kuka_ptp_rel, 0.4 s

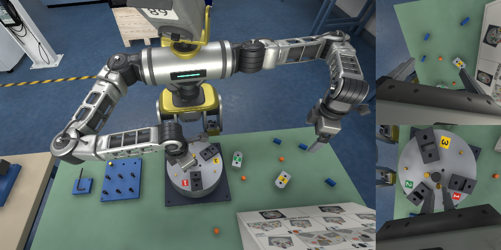R joints 79 30 -81 120 -92 91 -28, 323 -40 133, -7 13 -99, 89 46 0, 20. L joints 100 98 -90 126 -85 99 -82, 290 401 182, 0 0 -100, 93 -36 0, 110. Torso joints 394. Base. Camera 610 -21 757, -59 0 -81, 9 99 -6

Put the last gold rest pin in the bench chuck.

R: PTP_REL {A1 -0.88, A2 15.76, A3 1.72, A4 4.84, A5 -0.21, A6 0.65, A7 3.15}
R: GRIP(24.7)
L: PTP_REL {A1 -0.03, A2 0.07, A3 -0.05, A4 -0.10, A5 -0.03, A6 -0.08, A7 -0.17}
